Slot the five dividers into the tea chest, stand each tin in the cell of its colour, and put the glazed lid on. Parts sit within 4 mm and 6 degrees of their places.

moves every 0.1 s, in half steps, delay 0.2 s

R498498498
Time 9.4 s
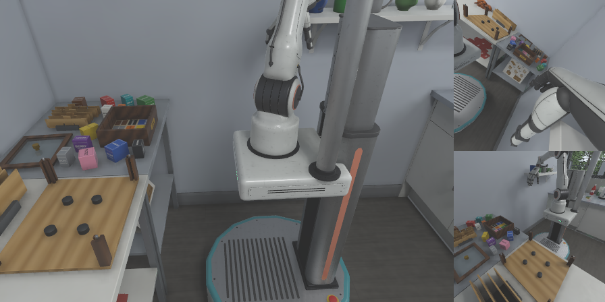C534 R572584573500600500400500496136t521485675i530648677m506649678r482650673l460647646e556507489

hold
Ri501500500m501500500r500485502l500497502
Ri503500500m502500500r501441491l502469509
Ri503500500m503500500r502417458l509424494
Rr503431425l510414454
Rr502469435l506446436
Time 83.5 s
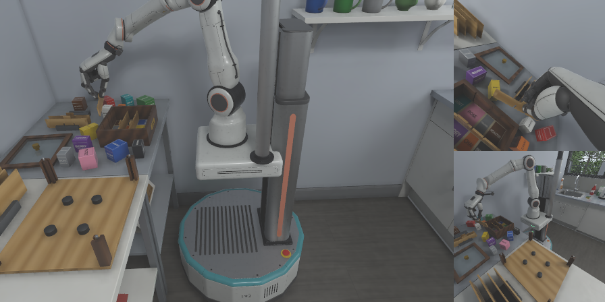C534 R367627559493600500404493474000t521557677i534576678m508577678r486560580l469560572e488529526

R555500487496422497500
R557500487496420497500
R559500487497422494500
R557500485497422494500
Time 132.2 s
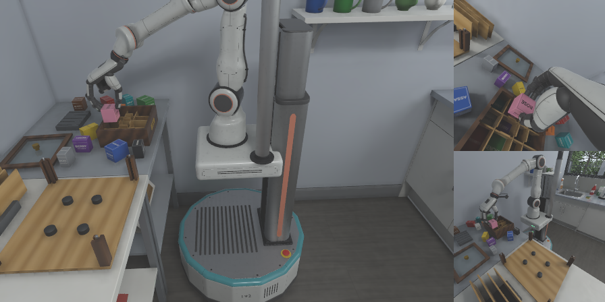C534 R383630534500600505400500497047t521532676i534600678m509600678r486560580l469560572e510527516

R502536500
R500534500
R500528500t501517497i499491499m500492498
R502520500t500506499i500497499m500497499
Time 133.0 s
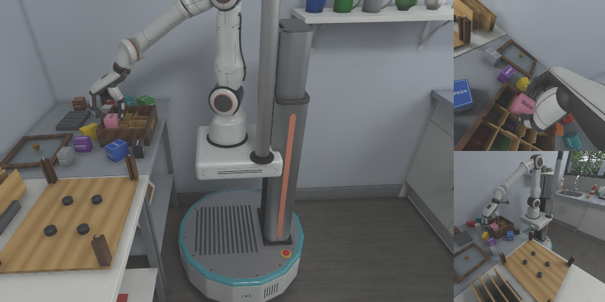C534 R384641534501600504400501497050t521530677i534601678m509601678r486560580l469560572e505527517

Rt500497500i500504500m500503500
Rm500503500r500500504l501498505
Rt500499500r500498505l500498504
Rr499500508l501497508
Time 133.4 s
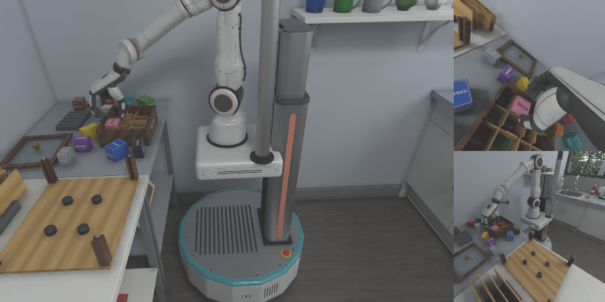C534 R384641534500600504400501497056t521527677i534605678m509605678r486560580l469560572e505527517

R500500500r500499506l500499505
Rr500500505l500501504
Rr500500503l501500502
Rr500500503l501500502
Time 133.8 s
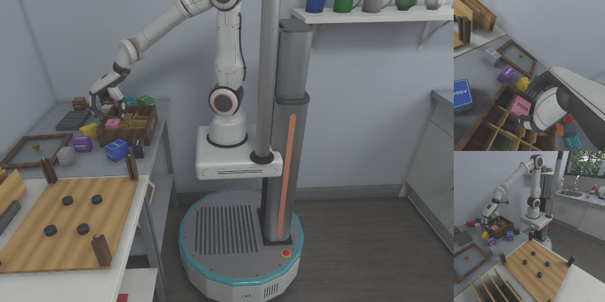C534 R383641534500600504400501497058t521527677i534606678m509606678r486559589l469557580e505527517

hold
R497496494t500495500i500506500m500506500r500499502l500499502
R488492483
R471488465500502500500r500499502
R451484446498504500500l501500501
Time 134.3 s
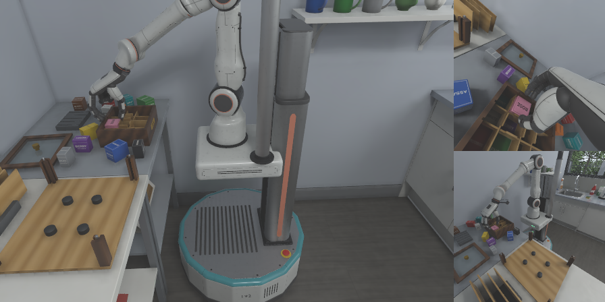C534 R383640534500600504400501497060t521526677i534607678m509607678r486558592l469557583e505527517

R436486427
R425490415498502500500
R431502418496504501500
R445516434
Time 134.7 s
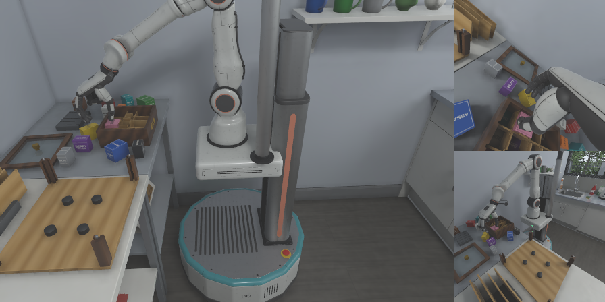C534 R375638525501600504400501498069t521522677i534611678m509612678r486557594l470556584e498527518

R464528456
R483534478
R495528495
R502514500
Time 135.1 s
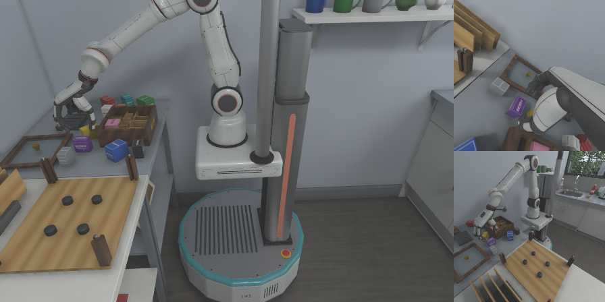C534 R361640509502600503400502500069t521522677i534612678m509612678r486557594l470556585e485529516

hold
R502498502
hold
hold
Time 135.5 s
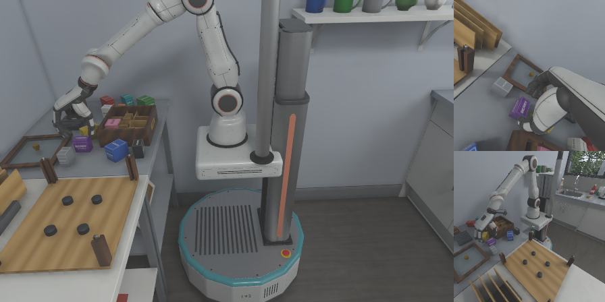C534 R360645507501600502400501500069t521522677i534612678m509612678r486557594l470556585e483530516

R502516502t500502500i500497500m500497500
R502532504t500505500i499498500m500498500r500500499
R502530504498502500500t500503500m500498500r500499500
R502512502t500507500i500494500m500494500
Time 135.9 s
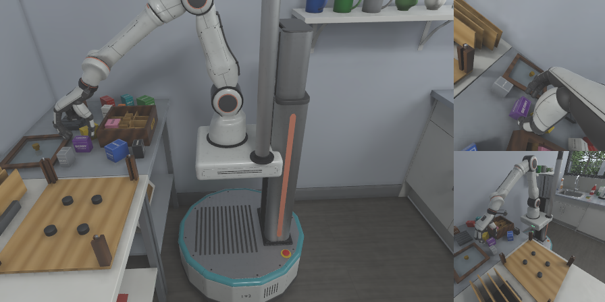C534 R360647507501600502400501500066t521523677i534610678m509610678r486557594l470556585e482530516

R502500500500500502500t500504500i500489500m500489500
Rt500504500i500495500m500495500
Rt500501500
R502496502t501511498i500498499m500498498r500501498l500500498
